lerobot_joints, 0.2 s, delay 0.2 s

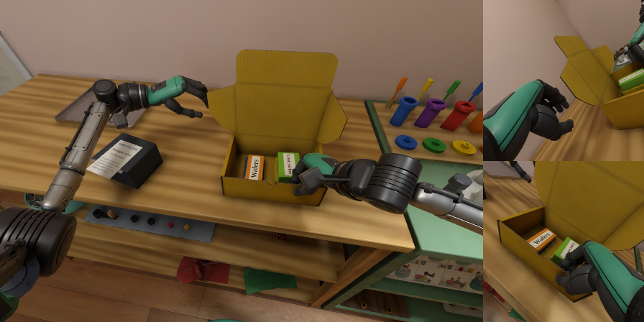R joints 52 57 -67 131 35 -60 66, 421 -62 924, 2 27 -96, 96 25 9, 0, tips 17 41 124, 22 54 126, 4 51 124, -13 48 122, -26 50 109. L joints 39 29 -6 70 105 -73 -72, 598 200 993, 29 -64 -71, -30 64 -70, 22, tips 15 -28 124, 21 -66 126, 5 -65 125, -12 -66 122, -27 -68 109. Torso joints 284. Base. Head 9 43. Camera 116 13 1337, 66 11 -74, 15 -99 -1
{"right_j1.pos": 52.0, "right_j2.pos": 56.7, "right_j3.pos": -66.7, "right_j4.pos": 131.1, "right_j5.pos": 34.7, "right_j6.pos": -59.9, "right_j7.pos": 65.7, "right_grip.pos": 0, "right_thumb_x.pos": 16.8, "right_thumb_y.pos": 40.8, "right_thumb_z.pos": 123.5, "right_index_x.pos": 22.2, "right_index_y.pos": 54.3, "right_index_z.pos": 125.6, "right_middle_x.pos": 4.3, "right_middle_y.pos": 50.8, "right_middle_z.pos": 124.1, "right_ring_x.pos": -12.6, "right_ring_y.pos": 48.2, "right_ring_z.pos": 121.7, "right_little_x.pos": -25.8, "right_little_y.pos": 50.4, "right_little_z.pos": 109.3, "left_j1.pos": 38.6, "left_j2.pos": 28.8, "left_j3.pos": -6.1, "left_j4.pos": 70.2, "left_j5.pos": 104.7, "left_j6.pos": -72.6, "left_j7.pos": -72.5, "left_grip.pos": 23, "left_thumb_x.pos": 15.2, "left_thumb_y.pos": -28.4, "left_thumb_z.pos": 124.3, "left_index_x.pos": 20.9, "left_index_y.pos": -65.5, "left_index_z.pos": 125.6, "left_middle_x.pos": 4.6, "left_middle_y.pos": -65.1, "left_middle_z.pos": 124.9, "left_ring_x.pos": -12.4, "left_ring_y.pos": -65.8, "left_ring_z.pos": 121.8, "left_little_x.pos": -27.3, "left_little_y.pos": -67.5, "left_little_z.pos": 108.7, "t1.pos": 283.5, "forward.pos": 0.0, "left.pos": 0.0, "turn_left.pos": 0.0, "pan.pos": 8.9, "tilt.pos": 43.0}

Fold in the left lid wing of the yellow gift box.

{"right_j1.pos": 51.6, "right_j2.pos": 56.4, "right_j3.pos": -67.1, "right_j4.pos": 130.3, "right_j5.pos": 34.6, "right_j6.pos": -59.5, "right_j7.pos": 65.7, "right_grip.pos": 0, "right_thumb_x.pos": 18.9, "right_thumb_y.pos": 65.8, "right_thumb_z.pos": 111.5, "right_index_x.pos": 20.3, "right_index_y.pos": 39.4, "right_index_z.pos": 118.6, "right_middle_x.pos": 4.7, "right_middle_y.pos": 46.1, "right_middle_z.pos": 122.0, "right_ring_x.pos": -12.6, "right_ring_y.pos": 48.8, "right_ring_z.pos": 121.6, "right_little_x.pos": -28.4, "right_little_y.pos": 50.6, "right_little_z.pos": 109.5, "left_j1.pos": 29.2, "left_j2.pos": 30.0, "left_j3.pos": -3.9, "left_j4.pos": 85.0, "left_j5.pos": 104.4, "left_j6.pos": -68.9, "left_j7.pos": -67.0, "left_grip.pos": 23, "left_thumb_x.pos": 15.5, "left_thumb_y.pos": -27.9, "left_thumb_z.pos": 124.6, "left_index_x.pos": 21.7, "left_index_y.pos": -65.8, "left_index_z.pos": 125.4, "left_middle_x.pos": 4.6, "left_middle_y.pos": -64.3, "left_middle_z.pos": 124.8, "left_ring_x.pos": -12.4, "left_ring_y.pos": -65.7, "left_ring_z.pos": 121.8, "left_little_x.pos": -27.4, "left_little_y.pos": -67.6, "left_little_z.pos": 108.7, "t1.pos": 283.1, "forward.pos": 0.0, "left.pos": 0.2, "turn_left.pos": 0.0, "pan.pos": 9.0, "tilt.pos": 43.0}
